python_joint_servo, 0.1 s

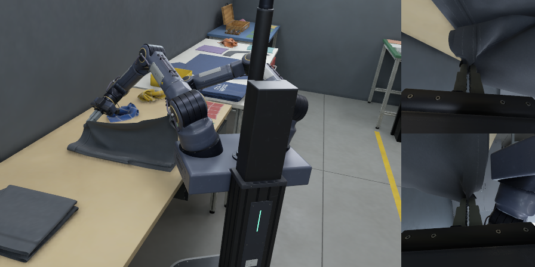R joints -9 80 42 77 9 68 72, 290 217 1011, -80 51 -31, -54 -84 0, 3. L joints 8 67 -31 61 -45 77 -49, 457 547 914, -54 65 -53, -77 -64 0, 4. Torso joints 579. Base. Camera -1191 540 1633, 87 -27 -42, -26 -96 8
right.servo_j([-0.152, 1.393, 0.734, 1.344, 0.156, 1.182, 1.251])
right.gripper.move(0.003)
left.servo_j([0.147, 1.167, -0.550, 1.061, -0.788, 1.348, -0.861])
left.gripper.move(0.004)
torso.move(0.579)
base.move(0.000, 0.000, 0.000)

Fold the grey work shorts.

right.servo_j([-0.131, 1.415, 0.714, 1.303, 0.141, 1.226, 1.226])
right.gripper.move(0.000)
left.servo_j([0.151, 1.191, -0.544, 1.033, -0.783, 1.357, -0.861])
left.gripper.move(0.000)
